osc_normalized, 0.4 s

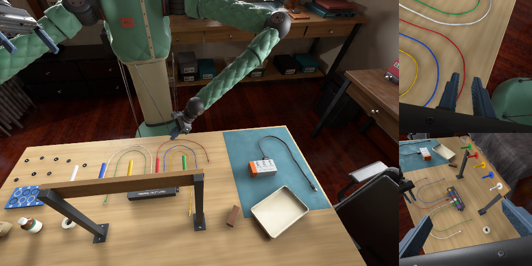R 632 -283 1298, 61 48 -63, 79 -46 41, 110. L 617 58 797, 5 -65 -76, -100 -7 0, 21. Camera 1277 30 1533, -65 17 -74, 26 96 -1

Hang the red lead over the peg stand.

[0.000, 0.001, 0.000, 0.000, 0.000, 0.000, -1.00, 0.002, -0.023, -0.134, 0.000, 0.000, 0.000, 0.62]
